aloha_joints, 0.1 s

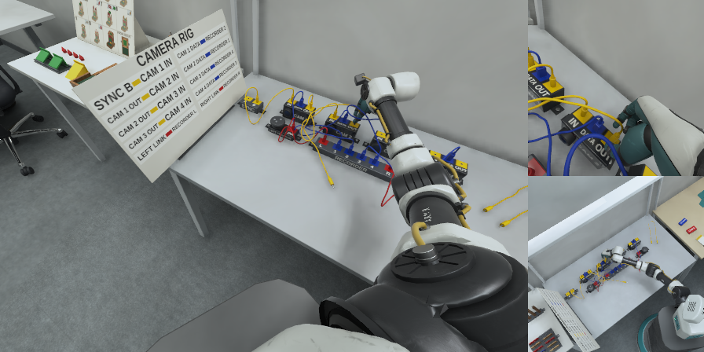R joints 32 52 62 40 -61 27, 514 -668 876, 14 14 -98, 73 -69 0, 14, tips 15 28 124, 15 69 125, 6 44 75, -10 40 64, -22 39 60. Torso joints 310. Base. Head -29 50. Camera 89 -43 1402, 52 -31 -80, -48 -88 3
[0.553, 0.905, 1.087, 0.692, -1.060, 0.463, 0.14, 0.015, 0.028, 0.124, 0.015, 0.069, 0.125, 0.006, 0.044, 0.075, -0.010, 0.040, 0.064, -0.022, 0.039, 0.060, 0.310, 0.000, 0.000, 0.000, -0.499, 0.867]

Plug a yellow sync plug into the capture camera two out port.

[0.559, 0.922, 1.097, 0.706, -1.080, 0.462, 0.14, 0.015, 0.027, 0.125, 0.015, 0.067, 0.125, 0.006, 0.044, 0.074, -0.010, 0.040, 0.066, -0.021, 0.039, 0.060, 0.310, 0.000, 0.000, 0.000, -0.500, 0.867]
